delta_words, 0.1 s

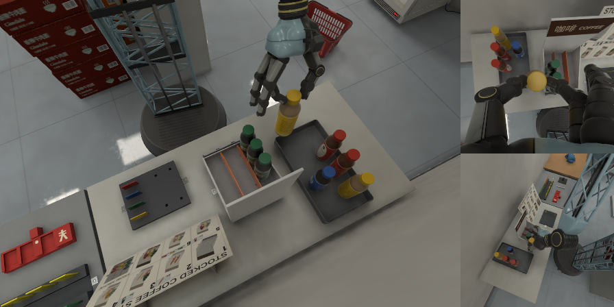R 137 504 365, 12 86 -49, -95 -3 -30, 31, tips 0 -29 175, 30 97 175, 0 25 177, -30 95 176. Base. Camera 902, -4 93 38, 100 4 0

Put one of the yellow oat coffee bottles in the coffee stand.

R left 40 up 20 near 10 ccw 14 close 15t500520493i500498501m500471488r500500500 B500500500
